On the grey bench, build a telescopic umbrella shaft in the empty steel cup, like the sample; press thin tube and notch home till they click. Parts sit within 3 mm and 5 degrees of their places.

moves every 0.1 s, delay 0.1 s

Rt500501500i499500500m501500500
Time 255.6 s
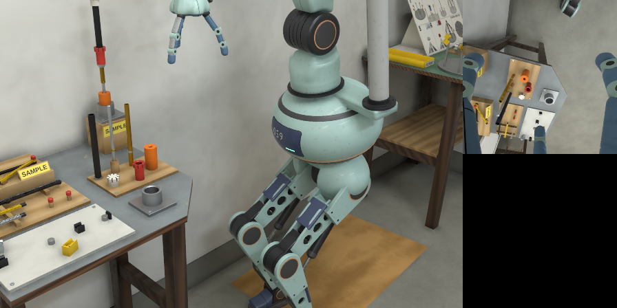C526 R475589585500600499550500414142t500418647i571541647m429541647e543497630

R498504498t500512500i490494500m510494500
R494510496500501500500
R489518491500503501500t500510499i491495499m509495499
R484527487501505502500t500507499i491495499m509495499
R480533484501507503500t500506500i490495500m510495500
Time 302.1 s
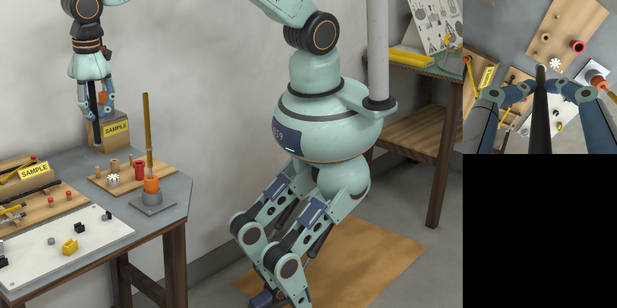C526 R421615552500600500571500429011t500487647i513508646m488506646e492534597

R519456484
R521458482
R523459481
R524460480
R526461478
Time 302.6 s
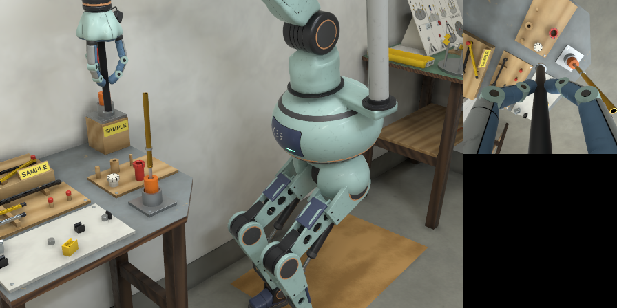C526 R432591543500600500571500430011t500487647i513508646m489507646e500527596

R528464477
R529468476
R530474475
R530482476
R524493480
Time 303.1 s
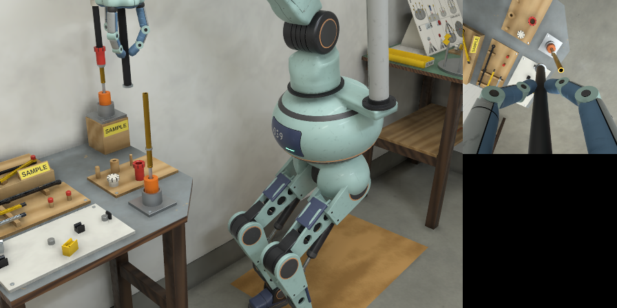C526 R447573530500600500571500430011t500487647i513508646m489507646e506525591

R517502487
R508505494
hold
hold
hold
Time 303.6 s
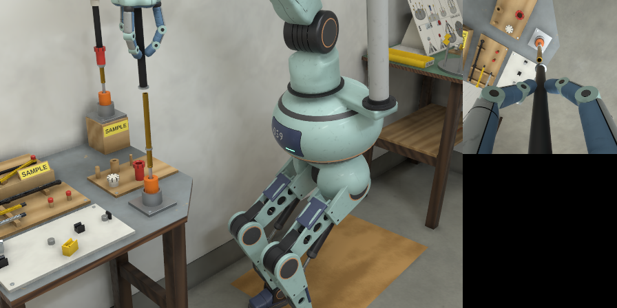C526 R454572524500600500571500430011t500487647i513508646m489507646e510524589

R500501503
R501503506501500501500
R501505507
R501505505
R500505503
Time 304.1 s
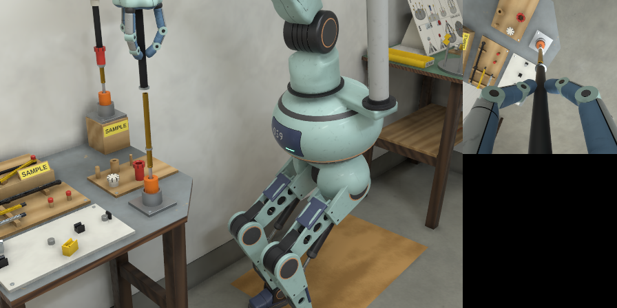C526 R455573526499600501571501430011t500487647i513508646m489507646e511522591

R500505501
R500505500
R500506500i488491493
R500505500
R500504500
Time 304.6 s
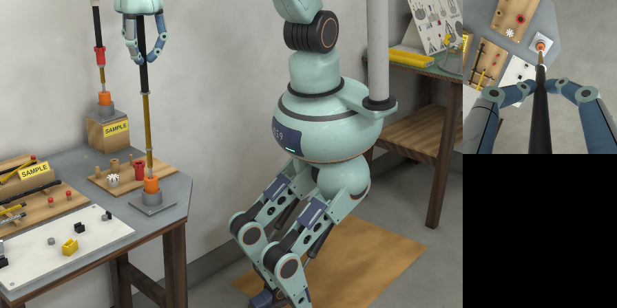C526 R455576527499600501571501430011t500487647i513508646m489507646e511521591

R500503500
hold
hold
hold
R500507500
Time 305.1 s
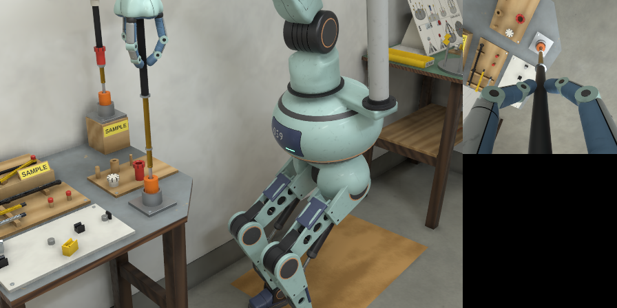C526 R455577527499600501571501430011t500487647i513507646m489507646e511521592

R500516500
R500525500
R500531500
R500533500
R500534500
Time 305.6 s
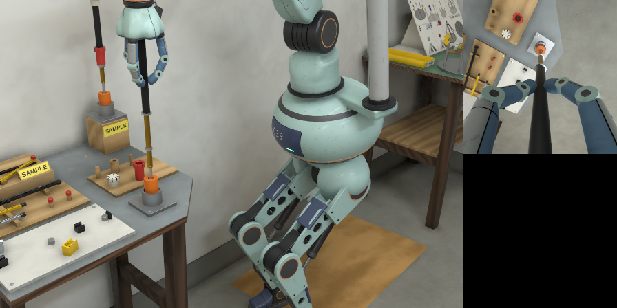C526 R455589527499600501571501430011t500487647i513507646m489507646e511521592

R501534501
R501532501
R500527500
R500520500t500508496i491494495m509496495
R500511500t500503499i497498499m503498499
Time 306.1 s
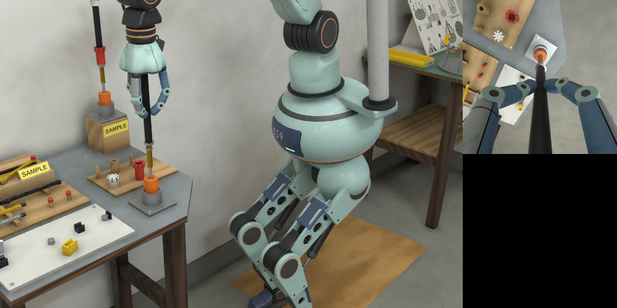C526 R455606527499600501571501429011t500487647i513507646m489507646e509523590

Rt500499500i501500500m499500500
Rt500497500i503501500m497501500
Rt500495500i504502500m496503500
Rt500489499i509505499m491506499
Rt500491500i506504500m493505500
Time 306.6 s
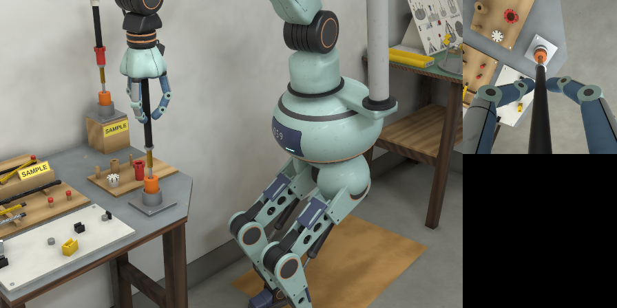C526 R455607527499600501571501429019t500482647i516509647m485509647e509524590

Rt500495500m495503500
R500500500t500495500i504503500m495503500
R500492500t500494500i506503500m494503500
R500482500
R500467500t500497500
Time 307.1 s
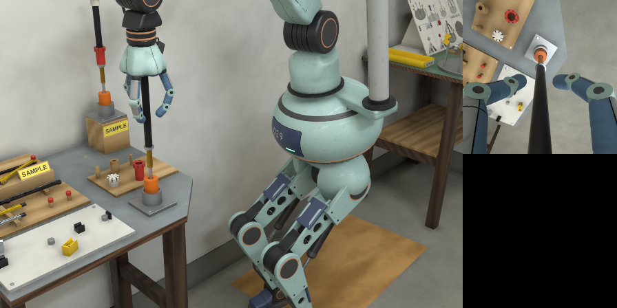C526 R455605527499600501571501429041t500471647i525514646m476514646e509523590

R499456499
R500450500
R502451501501501501500
R509462504501503503500
R518477508500504504500
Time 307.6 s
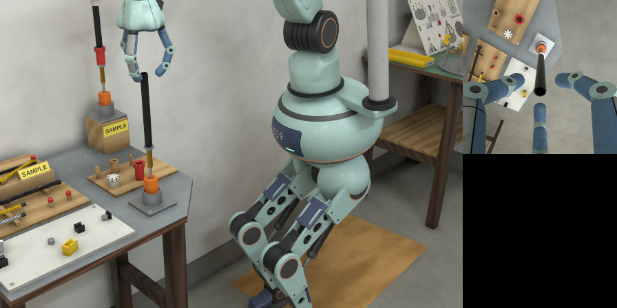C526 R455581527498600502570503429045t500469647i527515646m474515646e512520592

R527497515500507506500
R532515520501509508500
R528531522501510510500
R521540521500511511500
R512545518500513511500
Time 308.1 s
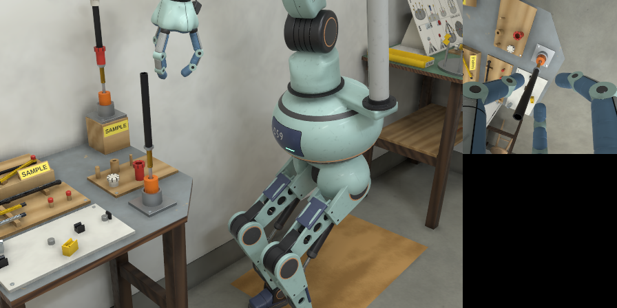C526 R469588536483599504557513419045t500469647i527515646m474515646e524509603

R504545515501513511500
R498545513501512511500
R493545513501512511500
R488544511500513511500
R484545510500513512500
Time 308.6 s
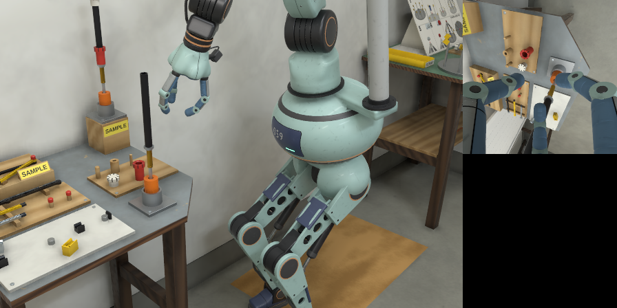C526 R468612544465593511533523408045t500469647i527515646m474515646e526508603

R480545509500512512500
R476545509500512511500
R474543508500511510500
R474539507501509508500
R479530505500506506500
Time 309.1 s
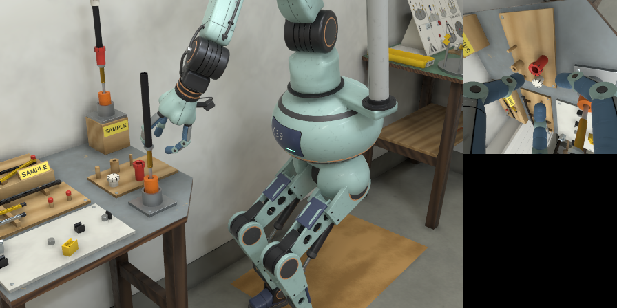C526 R456636549451584521507528404045t500469647i527515646m474515646e517519590

R485520505500504504500
R492510503
hold
hold
hold
R497505501
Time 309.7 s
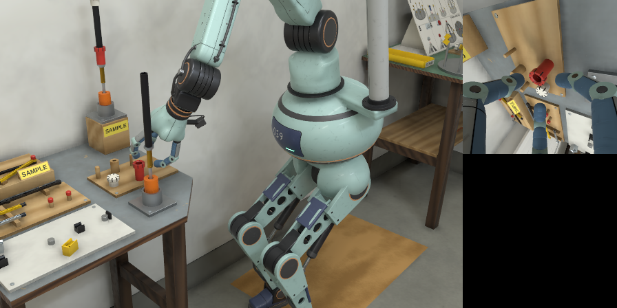C526 R450643551448582524501529404045t500469647i527515646m474515646e511526584

R493510503
R490514505
R489515505t500505500i496498500m504498500
R490515504
R492512504t500505500i496498500m504498500
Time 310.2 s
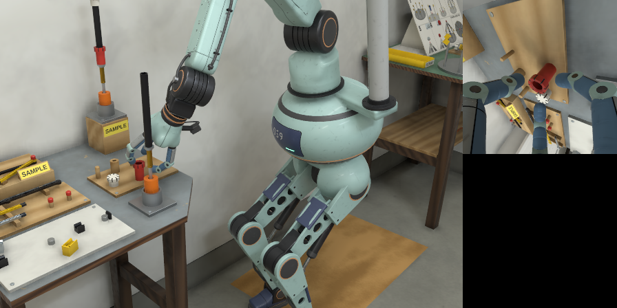C526 R446648553448582524501529404044t500470647i526515646m474515646e508530583

R495507502t500505500i496498500m504498500
Rt500505500i496498500m504498500
R500500500t500505500i496498500m504498500
Rt500505500i496498500m504498500
Rt500501500i496498500m499500500
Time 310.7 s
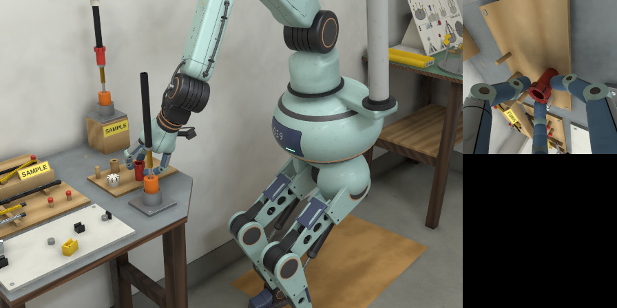C526 R444652554448582524501529404029t500478647i520512647m480512646e506532582

Rt500503499i498498499m502498499
R500499500t500507497i493495496m508495496
R500491500t500509496i491495495m511493495
R500481500
R500469499
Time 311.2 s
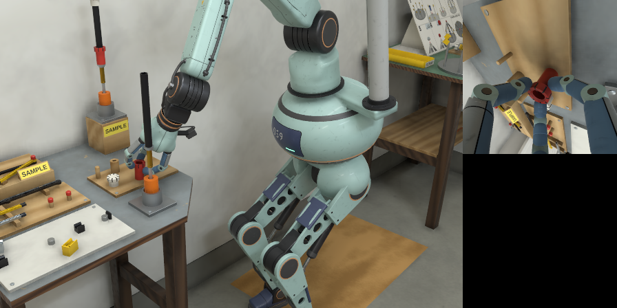C526 R444650554448582524501529404025t500480647i518510646m482511646e507531583

R500459499
R500452498
R500449498
R501449497t500509496i491495496m510492495
R502448495i490495496m511492495
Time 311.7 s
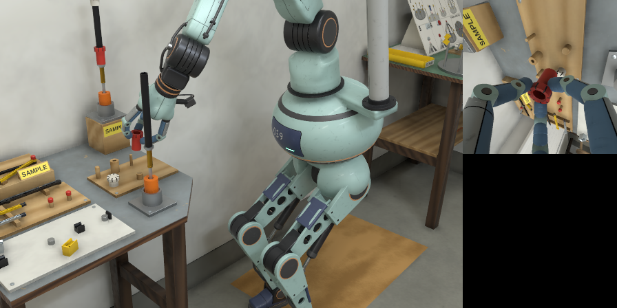C526 R444628553448582524501528404024t500481646i517510645m482511646e513520591

R502449494500500501500t500510496i489494495m512491494
R502450492
R503450490
R505451488
R506450485
